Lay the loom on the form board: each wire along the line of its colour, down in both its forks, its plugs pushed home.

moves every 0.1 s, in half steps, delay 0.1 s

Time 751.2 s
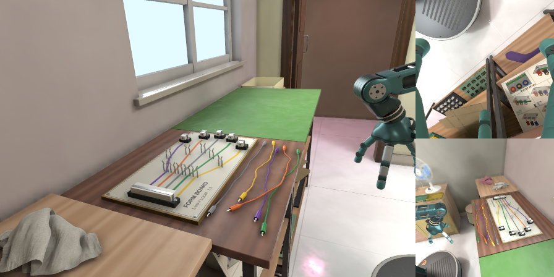C522 R617597409500600500401500514148t500416653i573542653m427542653e659512403

hold
R486494498499492504500t500506500i495497500m505497500
R464482495496480512500t500512500i490494500m510494500
R448474493496470518500t500511500i490494500m510494500
R446470493495468520500t500509500i491495500m509495500
R449470491498466518500t500506500i491495500m509495500
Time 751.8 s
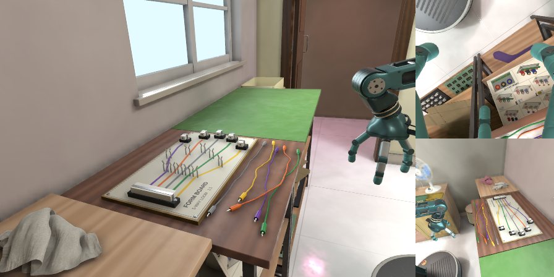C522 R609593408492600497400492500127t500428653i562536653m438536653e658512402

R451468490498466518500t500505500i491495500m509495500
R453466488498466516500t500505500i491495500m509495500
R455464488498466516500t500507500i491495500m509495500
R455462486500466516500t500508500i490494500m510494500
R459460487502466514500t500508500i490494500m510494500
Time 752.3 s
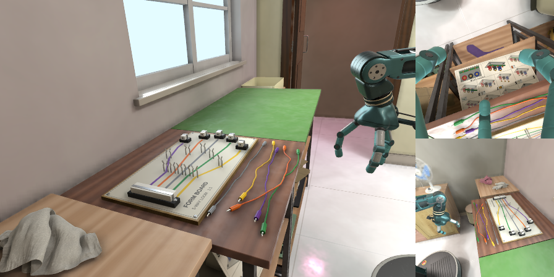C522 R595583405478597490409476468097t500439653i547527653m453527653e657512401

R462460485502466514500t500508500i490494500m510494500
R464460485502464514500t500508500i490494500m510494500
R466458485502464512500t500508500i489494500m511494500
R468456484502464512500t500509500i489494500m511494500
R470456484504466513500t500512500i489493500m511493500
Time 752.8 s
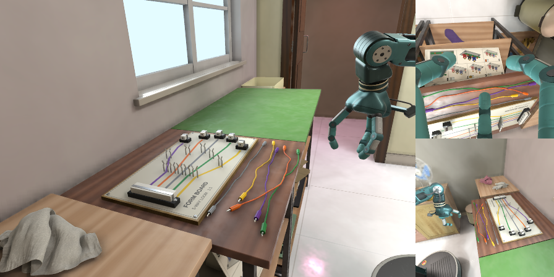C522 R586573402471595485425468443068t500450653i534519653m466519653e656512400

R472456484506466513500t500512500i495497500m505497500
R474454485507466511500t500513499i495497499m505497499
R478452485507464511500t500513499i497498499m503498499
R480452485509464509500t500504499i492496498m508496498
R482452486511466509500t500512495i480488491m520488491
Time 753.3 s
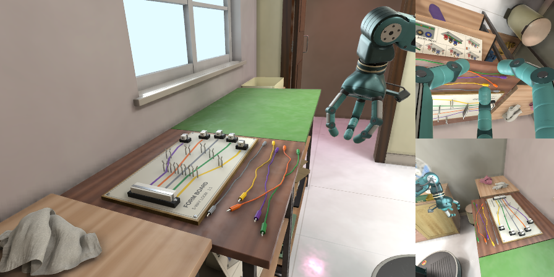C522 R579560397467592480453465419039t500470652i523513652m477513652e655511398

R482450486511466509500t500503500i500500501m500500501
R486450486511466509500t500509498i493496497m507496497
R488450486513466510500t500498503i510506504m490506504
R489450489513466508500
R493448491515466508500
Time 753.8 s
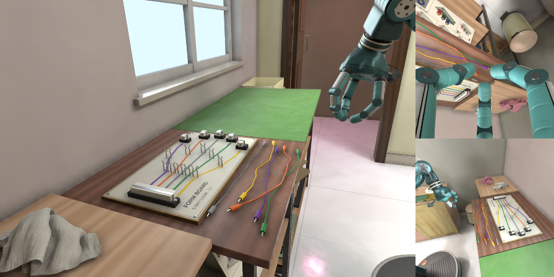C522 R575547394466592480482473405030t500475652i520511651m480511651e654511396

R495446491515468508500
R497446492517468508500
R497446494519468507500
R501446496519470507500
R502444496521470507500
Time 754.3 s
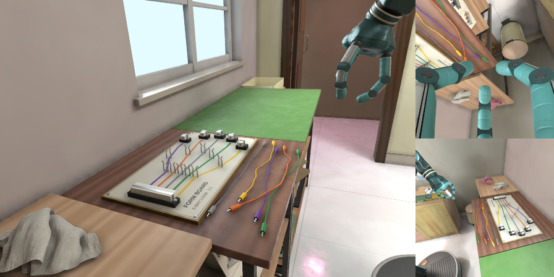C522 R575535392466593484509486401036t500474653i523513652m477513652e653511395

R506442499521470507500
R508442501524470505500
R512440504524472505500
R514440504526474505500
R511454506520482505500
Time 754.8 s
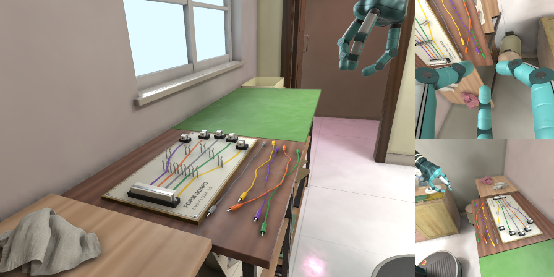C522 R577519393464593494534507406036t500474653i523513652m477513652e652510393

R506478503510490501500
hold
R500502500500500500500
hold
hold
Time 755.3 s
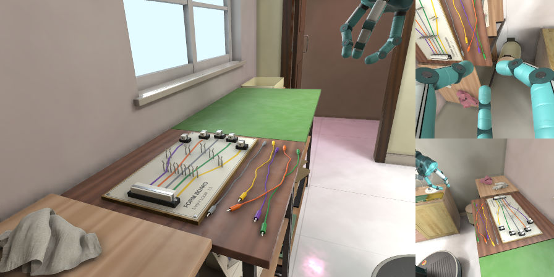C522 R578515393463593498540514409036t500474653i523513652m477513652e651510392

B505500499
R500500500 B517500497
B533500495
B546500492
B555499490
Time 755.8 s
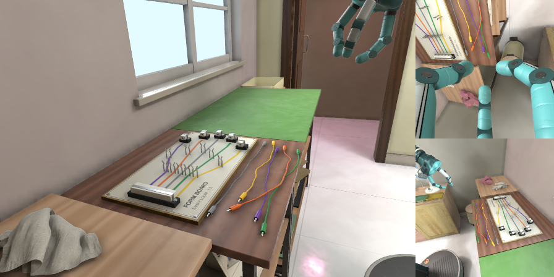C522 R571514395462593498539514409036t500474653i523513652m477513652e645510393

B558499489
B554500492
B544500495
B530500495
B514500495
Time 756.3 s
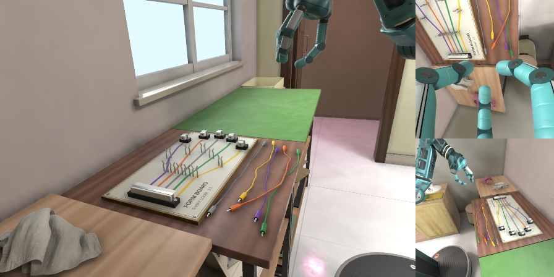C522 R542516404463593499536514408036t500474653i523513652m477513652e619510399

B507500491
B510500478
R504498501 B520499462
B528499447
B534498436
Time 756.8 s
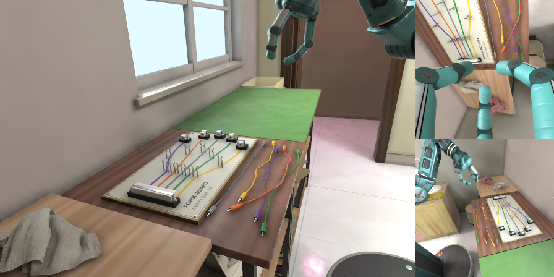C522 R537514417462593503527514405036t500474653i523513652m477513652e608510406

R489506507 B539497428
B541497424
B540497427
B537498432
B533498439
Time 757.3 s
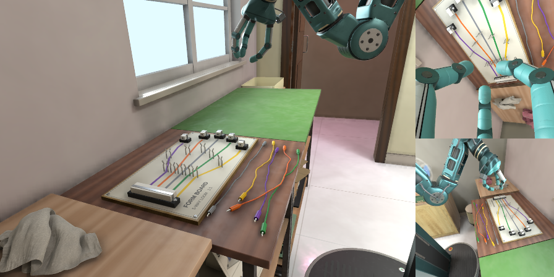C522 R525515453465593512504514401036t500474653i523513652m477513652e595510422

B527498450
R500498498 B520499463
B511499481
R505496495
R505496493
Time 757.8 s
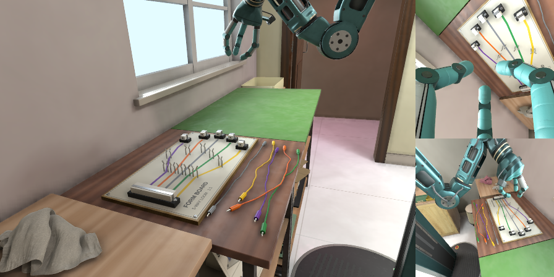C522 R522515474467593516490513401036t500474653i523513652m477513652e586510436

hold
hold
hold
hold
hold
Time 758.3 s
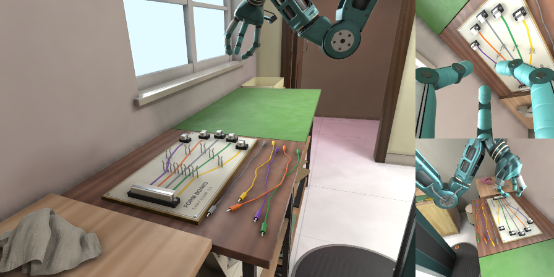C522 R523515473467593516490514401036t500474653i523513652m477513652e586510435

hold
hold
R500502498 B500500500
R500510500e500510500
R500522502e500522500
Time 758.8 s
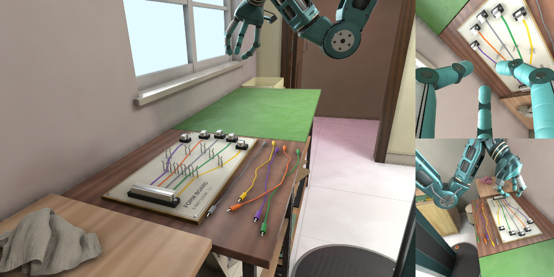C522 R523516473467593516490514401036t500474653i523513652m477513652e586510435

R500532502e498534500
R500542500e500540500
R500550500e504546499
R500554500e506546499
R500548500e504544499
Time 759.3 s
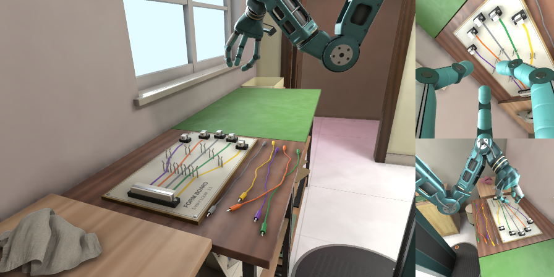C522 R523526473467593516490514401036t500474653i523513652m477513652e587518435

R500544500e502542500
R500542500e500542500
R500542500e498544500
R500542500e498544500
R500542500e500544500
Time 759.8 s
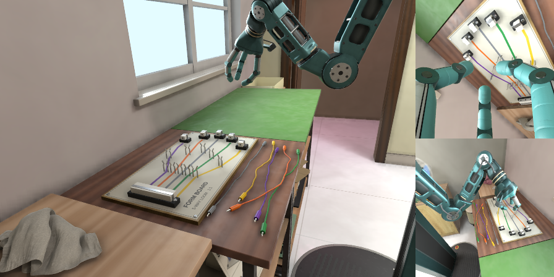C522 R523538473467593516490514401036t500474653i523513652m477513652e587532435

R500542500e500542500
R500544500e500542500
R500540500e498542500
R500542500e498542500
R500540500e498542500
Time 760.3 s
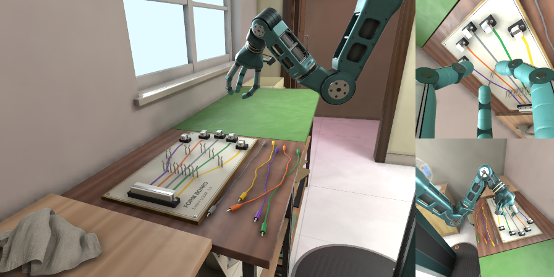C522 R523549473467593516490514401036t500474653i523513652m477513652e587543435

R500542500e500544500
R500542500e500544500
R500544500e500544500
R500544500e500544500
R500542500e500544500
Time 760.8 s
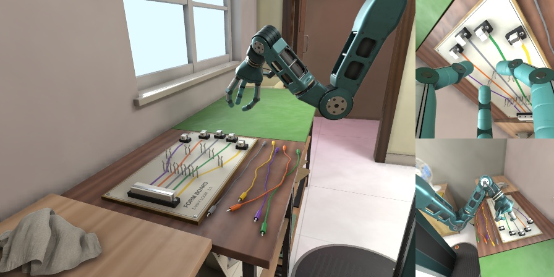C522 R523559473467593516490514401036t500474653i523513652m477513652e587552435

R500538500e496542501
R500528500e492538503
R500516500e494524501
hold
hold
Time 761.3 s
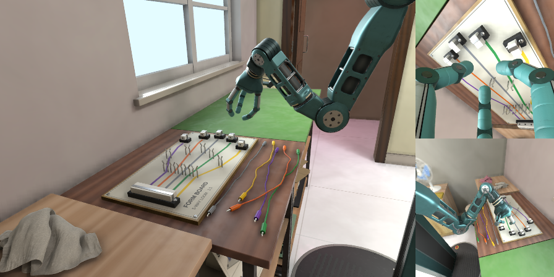C522 R523567473467593516490514401036t500474653i523513652m477513652e586562436

R493508473501490496500
R485516446501478492500
R478520421501470490500
R475522410501464490500
R474522404502462488500
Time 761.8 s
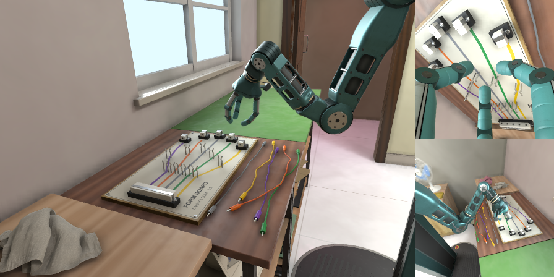C522 R519569461469594512507515401036t500474653i523513652m477513652e587562433

R474524404502462488500
R472522404502462488500
R472524404502462488500
R472522404502462488500
R472520404501462490500
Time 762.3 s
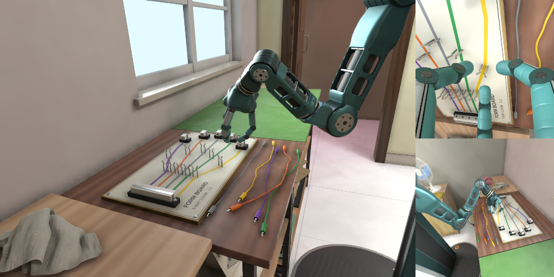C522 R512576436477597505541514410036t500474653i523513652m477513652e585561426

R472516404501462490500
R472514404500462488500
R472508404500462488500
R474508404502462488500
R474512406502462488500
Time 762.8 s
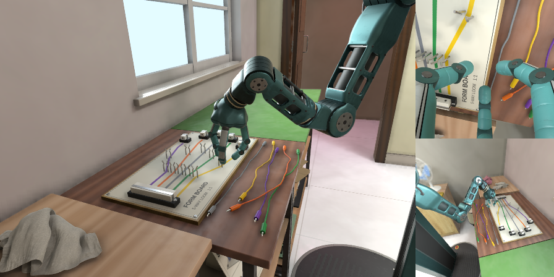C522 R505579411487599501570510429036t500474653i523513652m477513652e579558418

R474518408502462488500
R475526410501462490500
R477532414501462490500
R479534427499468490500
R481528441499474492500
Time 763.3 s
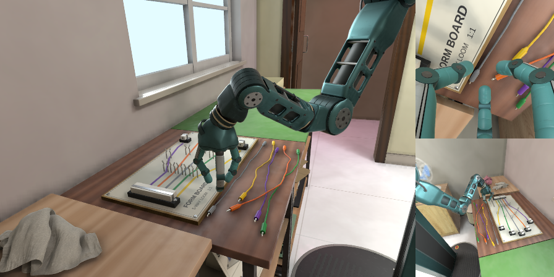C522 R499585388497600500590503456036t500474653i523513652m477513652e572553409

R490516464499484496500
hold
R500500500
hold
Rt500503500i498499500m502499500
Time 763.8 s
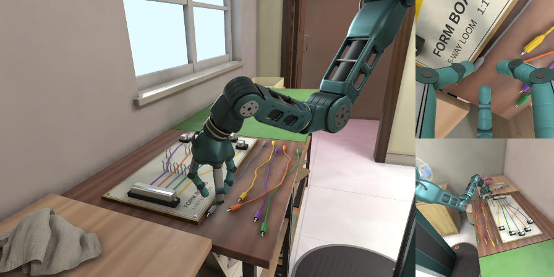C522 R498588382500600500594500465036t500474653i523513652m477513652e569550406

R496500498500504500500t500506500i496498500m504498500
R493502495500506500500
R493504495500506500500t500506500i496498500m504498500
R494506497500506500500t500505500i496498500m504498500
R494508497500508502500t500505500i496498500m504498500
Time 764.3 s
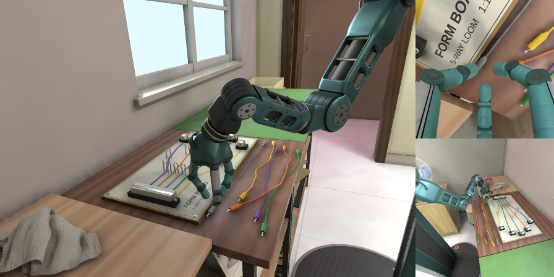C522 R496589381501600500592499461023t500482653i518510652m482510652e568549405

R494510497500508502500t500505500i496498500m504498500
R497514496500508500500t500505500i496498500m504498500
R496514498500506500500t500505500i496498500m504498500
R498518498500506500500i496498500m504498500
R500520500500506500500i496498500m504498500
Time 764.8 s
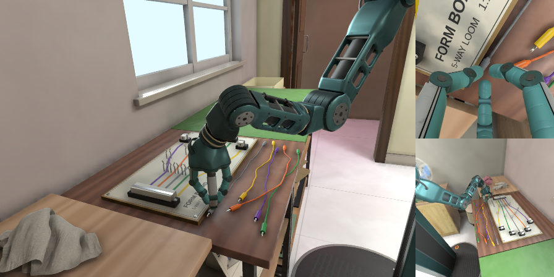C522 R495593380500600500589500455010t500489653i513507652m487507652e567548404

R500520500t500503499i497498499m503498499
R502518500500502500500t500508495i490494494m510494494
R514516500t500501499i498499499m502499499
R524510499t500497501i501500501m500500501
R532508502t500499501m499501501
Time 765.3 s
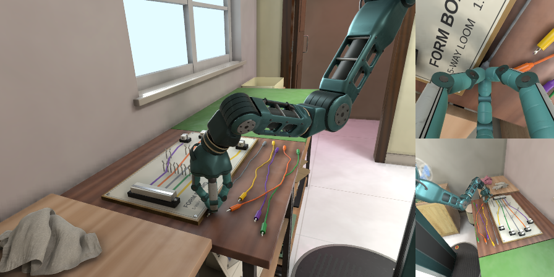C522 R497595380499600499588500453002t500491651i508505651m492505651e569550404

R532506502t500504499i496498498m504498498
R524506503t500504498
R512506502
Rm503498498
hold
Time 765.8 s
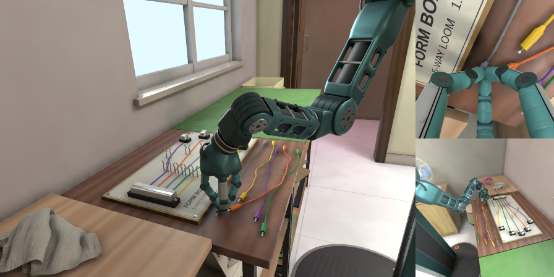C522 R501595380499600499588501453001t500491651i507504651m493504651e572552405

hold
R502498500t500499500i501501500m499501500
R502492500t500490501i509505501m491505501
R504486502500498500500t500484501i514508502m486508502
R506486503500496500500
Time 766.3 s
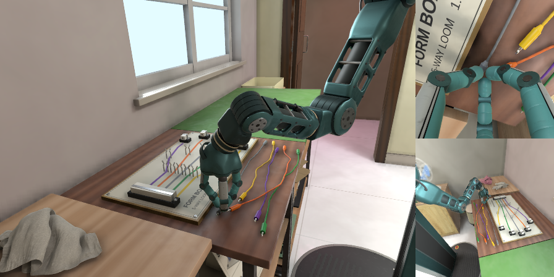C522 R501594380500600500589500454017t500482652i514508651m486508651e572552405

R507488505500494500500
R505488505500492500500
R505488505500492500500
R506490503500494500500
R504494502
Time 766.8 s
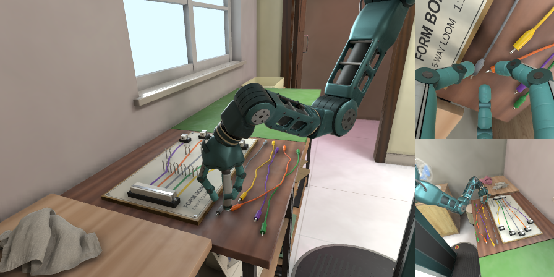C522 R503591381500600500591500459033t500475652i521512653m479512653e573553406

R502496502
hold
hold
R496492499500496500500t500499500i501501500m499501500
R494484499500492500500
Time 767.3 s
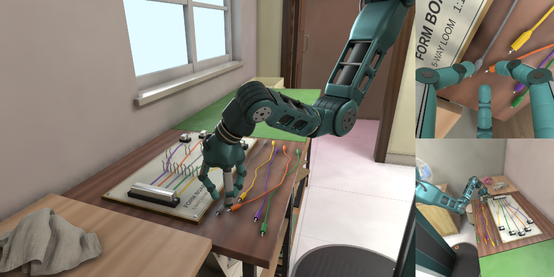C522 R503591382500600500591500459033t500475652i521512653m479512653e574553406

R494484499
hold
hold
hold
R500518500t500504500i495497500m505497500
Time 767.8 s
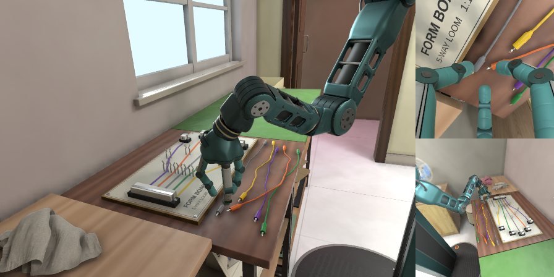C522 R502588382500600500593500462035t500474652i522513653m478513653e573552406

R500534500500500498500
R500542500t500504500i495497500
R500534500t500504501i495497500m505497500
R500526500t500504501i495497500m505497500
R500516500t500505500i495497500m505497500
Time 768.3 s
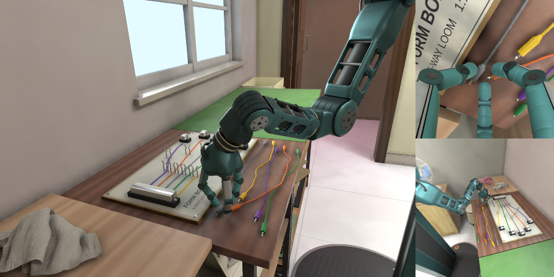C522 R502596382501600500593499462022t500480653i516509653m484509653e574553407

R500510500t500501500i495497500m505497500
R502510500i495497500m503499500
Rt500499500i495497500m500500499
Ri494497499
hold
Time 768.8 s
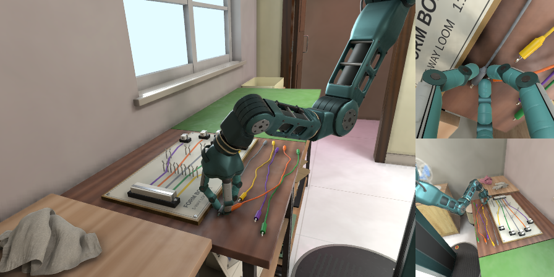C522 R502597382500600500593500462013t500482653i509505653m487508652e574553407

Ri495497500
Rt500506498i493496496m507496497
hold
Ri494496496m507496497
Rt500507498i493496496m505497498
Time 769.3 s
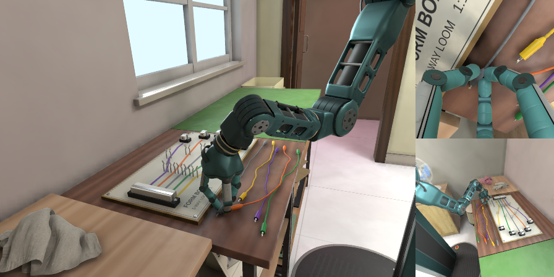C522 R502597382500600500593500462006t500484652i507504652m491505650e574553407

Rt500507497i492495495m505497497
Rt500508496i491495494m506496496
Rt500509496i489494494m508496496
R502500498t500510496i489493493m508495496
R502476500502500500500t500511495i488493492m509495495
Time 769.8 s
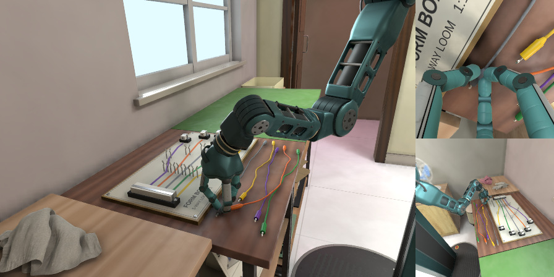C522 R502597382500600500593500462005t500484652i506503652m492504650e574554407

R493452509504498502500i487493491m509495494
R470436528503496506500t500513494i486492491m510494494
R449440548503496506500t500514494i485492490m511494493
R430458561503498506500t500515493i484491489m512493492
R417476564503498506500t500515492i483490488m513492491
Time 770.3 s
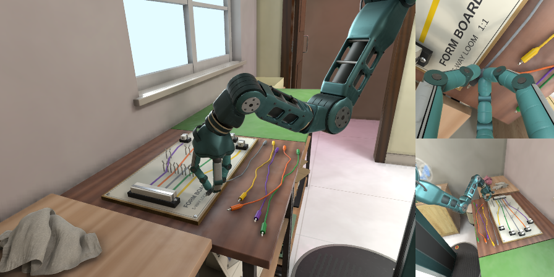C522 R495585388496600503593505464003t500484652i505503651m493504650e571552408

R412492559503496506500t500516492i482490487m514492490
R408498553503496506500t500517491i481489486m515491489
R405504548503496508500i480489486m516491489
R412512543503498508500t500518490i479488484m517490487
R436526528501498506500t500519490m518490487
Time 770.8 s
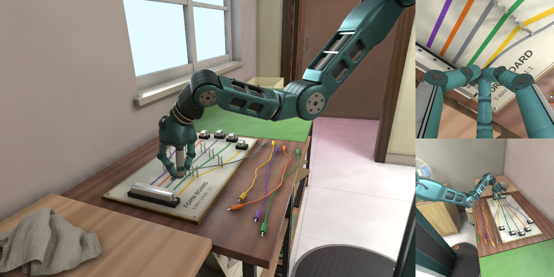C522 R470584404490599505594511467003t500485652i505503651m493504650e555541413

R460530515501498506500t500520489i478487482m519489485
R483522504i477487482m520488485
Rt500521488i476486480m521488484
Rt500522488i475486480m522488483
hold
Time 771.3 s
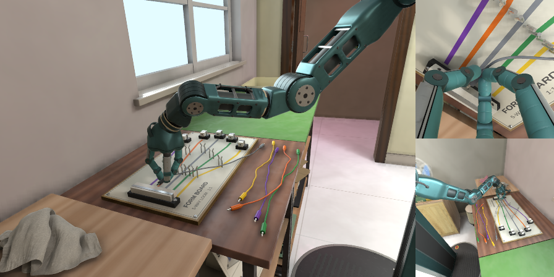C522 R465589406488599506594514468002t500485652i505503651m493504650e552538413

R500500500
hold
R500502500500498500500
R498508498500496500500
R499510496498496500500
R495506491
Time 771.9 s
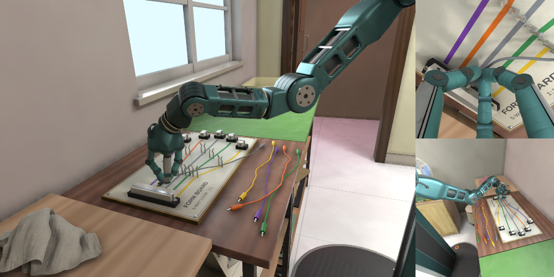C522 R464590405488599505594513470002t500485652i504503651m493504650e552538414

R495500489
R494498487
R494496487500500502500t500523487i474485478m523487481
Rt500526484i471483473m526485477
Rt500528482i468482470m529483474
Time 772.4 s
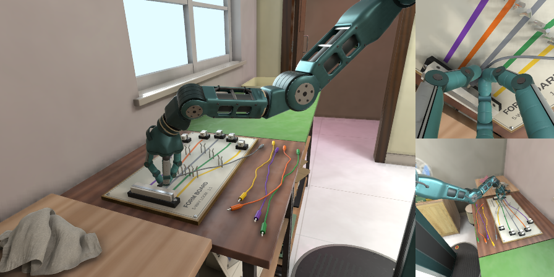C522 R464590405488599506594513470002t500486652i505503651m493504650e551537413

R493496489t500529480i467481467m530483471
hold
R497496494t500529481
R501498506
R504500513
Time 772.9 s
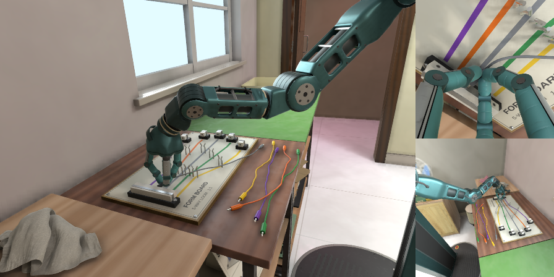C522 R464590404487599505594514470001t500486651i504502651m493504650e552538413

hold
R502502500t500524486i472484475m525485478
R497500494t500520489i476486480m522487483
R495500489
R494498487t500521488
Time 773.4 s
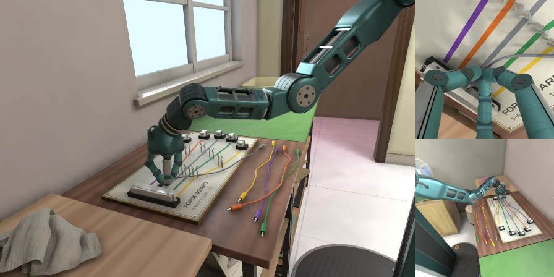C522 R464590405487599505594514470001t500486651i504503651m493504650e552538413

R494498487
Rt500524486i472484476m525486479
Rt500526483i470482471m528484475
Rt500529481i467481467m530482471
hold
